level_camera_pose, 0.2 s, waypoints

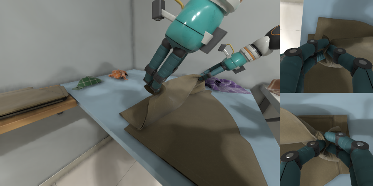R 301 124 439, -56 68 47, 64 0 77, 0, tips 0 -8 145, 12 5 146, -12 5 146. L 37 73 211, -39 87 32, 64 0 77, 0, tips 0 9 145, 12 -4 146, -12 -5 146. Base. Head 0 25. Camera 169, 0 42 91, 100 0 0
R575531360444568547564500577000t500500500i500500500m500500500 L509518303461587532564500577000t500500500i500500500m500500500 B500500500 E500500

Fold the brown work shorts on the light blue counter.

R576531360438560551564500577000t500527483i500479488m500479489 L510519302456582537564500577000t500472483i500522487m500521489 E501500
